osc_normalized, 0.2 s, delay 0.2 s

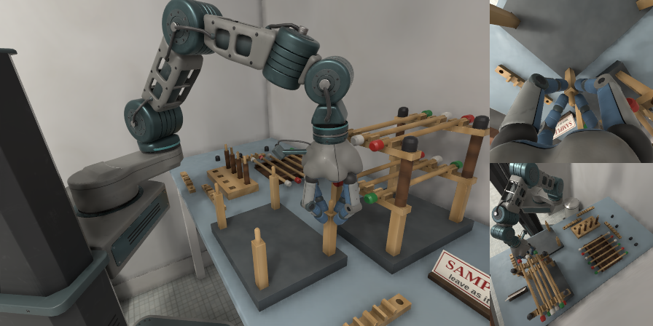R 41 -518 134, 4 -5 -100, 56 -82 6, 23, tips 0 -21 157, 22 0 157, 0 21 157, -20 0 158. Base. Camera -411 -436 431, 91 17 -37, 15 -98 -10

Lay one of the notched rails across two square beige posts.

[0.004, 0.000, 0.223, 0.000, 0.000, 0.000, 0.30, 0.000, 0.008, -0.005, 0.000, 0.000, 0.000, 0.000, 0.000, 0.000, 0.011, 0.000, -0.002, 0.000, 0.000, 0.000]
